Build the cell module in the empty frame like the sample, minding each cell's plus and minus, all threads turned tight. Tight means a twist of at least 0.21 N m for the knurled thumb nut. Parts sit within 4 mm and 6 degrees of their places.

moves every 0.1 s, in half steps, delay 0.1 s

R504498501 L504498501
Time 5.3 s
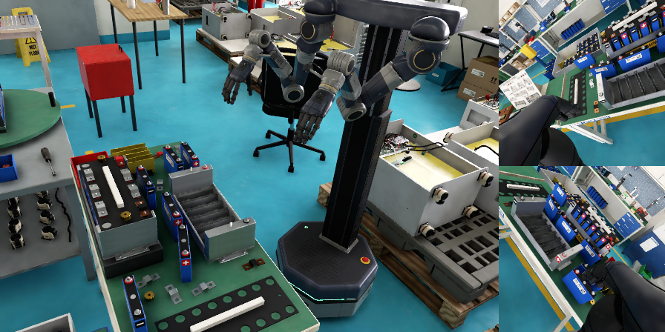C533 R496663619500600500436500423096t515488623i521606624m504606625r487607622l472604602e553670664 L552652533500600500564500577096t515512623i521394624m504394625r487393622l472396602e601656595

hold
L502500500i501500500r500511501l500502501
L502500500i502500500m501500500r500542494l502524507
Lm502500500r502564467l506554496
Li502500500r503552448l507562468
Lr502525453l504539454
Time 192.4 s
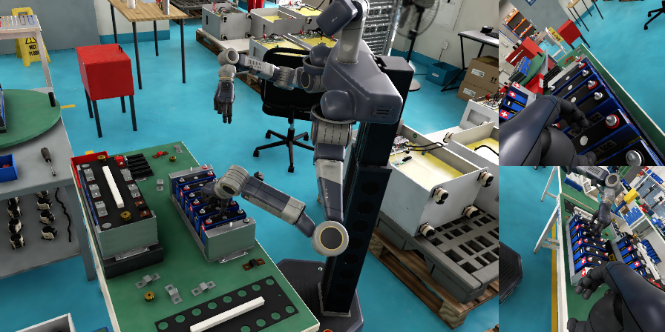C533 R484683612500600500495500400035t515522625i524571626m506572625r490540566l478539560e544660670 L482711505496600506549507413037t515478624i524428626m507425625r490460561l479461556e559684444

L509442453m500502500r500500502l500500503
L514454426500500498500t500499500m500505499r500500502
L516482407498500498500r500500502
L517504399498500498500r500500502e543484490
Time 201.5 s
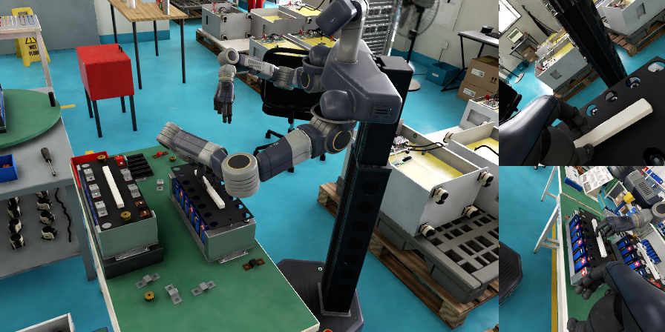C533 R484683612500600500495500400035t515522625i524571626m506572625r490540566l478539560e545660670 L473702521502600499413501450013t516467624i524440625m507439625r490457556l478459551e500646458

L502512498504500499500
L504522497
L504526499t503480493i498513495
L502516500
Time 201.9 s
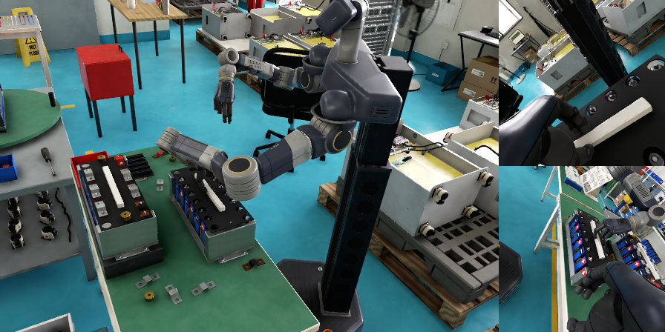C533 R484683612500600500495500400035t515522625i524571626m506572625r490540566l478539560e545660670 L473707521503600500413503450013t516467624i524440625m507439625r490457556l478459551e500649458

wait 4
L502496498
hold
hold
hold
Rt500504499i500497499m500498499 Lt501490497i499506498m499504498
Rt501512497i499493498m500494498r500500498l500500498 Lt501500500i500501500m500501500
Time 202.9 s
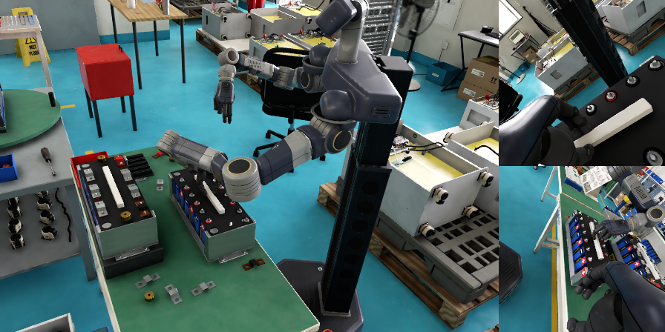C533 R484683612500600500495500400034t515522624i524571626m506571625r490540566l478539560e545660670 L473707521503600500413503450013t516468624i524440625m507439625r490457556l478459551e500650459

Rt500505499i500496499m500498499r500500499l501500500 Lt500501500i500498500m500498500
Rt501512498i499494499m500495499r500500498l501501498 Lt500502500i500497500m500497500
Rt499495501i500503501m500502501r500500501l500500501 L502500498t500503500i500496500m500496500
Rt500503500i500499500m500498500r500500499l500501500 Lt500506500i500493500m500494500r500501502l500501501
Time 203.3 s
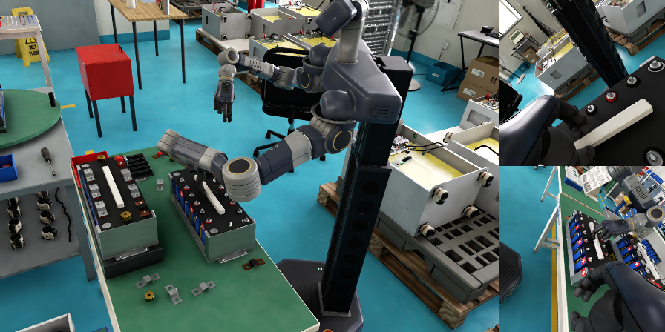C533 R484683612500600500495500400018t516532623i523565624m506567624r490540565l479539558e545660670 L473707521503600500413503451019t516471625i524437625m507436625r490457556l478459551e500650459

Rt499492502i501504501m500502501r500500501l500500502 Lm500495500r500500504l501503503
Rm500501501 Lt499503500m500496500r500501504l501502505
Rt500495501 Lr500503504
Ri500501500 L504498499r500503504
